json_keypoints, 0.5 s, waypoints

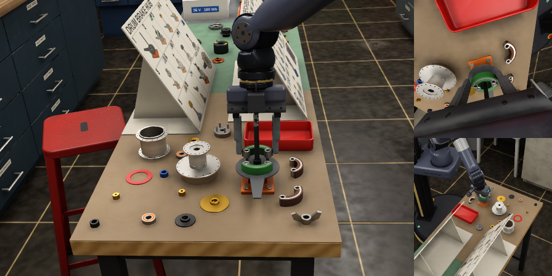R 429 -290 66, 9 24 -97, -95 30 -1, 60. Camera 682 545 573, -16 -86 -48, -97 22 -7
{"arm": {"points": [419.1, -318.9, 182.2, 467.3, -301.5, 66.6, 391.3, -277.6, 66.0]}}

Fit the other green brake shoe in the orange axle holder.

{"arm": {"points": [418.6, -318.0, 167.2, 462.3, -300.0, 51.5, 395.6, -278.5, 50.9]}}
